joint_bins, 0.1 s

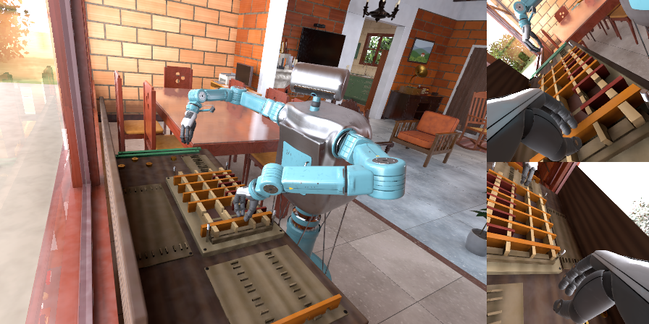R joints 120 75 -105 100 109 -57 -24, 531 -350 132, 0 0 -100, 71 70 0, 17, tips 15 31 124, 23 63 125, 7 63 125. L joints 116 56 -115 104 123 -45 -51, 501 192 66, 3 -2 -100, -14 99 -2, 13, tips 15 -32 124, 24 -61 125, 6 -61 125. Torso joints 202. Base. Camera 907 827 586, -47 -79 -40, -88 46 13

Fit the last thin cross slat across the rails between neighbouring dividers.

128 128 128 128 128 128 128 45 128 128 128 128 128 128 128 128 128 139 138 118 137 111 137 160 40 128 129 128 128 128 128 128 128 128 128 128 128 128
